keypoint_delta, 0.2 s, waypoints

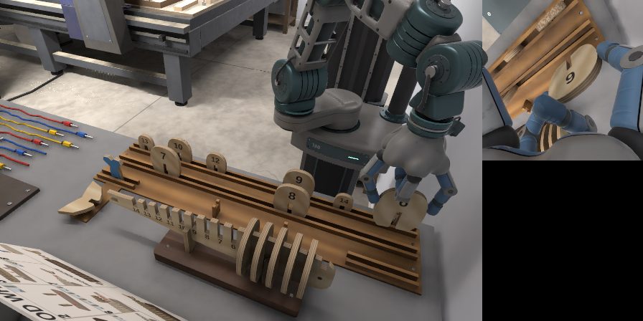R 304 426 422, 0 100 -1, -29 -1 -96, 84, tips 0 -126 136, 71 0 158, 0 -23 98, -31 0 160. Base. Camera 578, 2 63 78, 100 -3 0

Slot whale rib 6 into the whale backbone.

R398452473452499499548500503t500500500i482500501m500500501r517500494
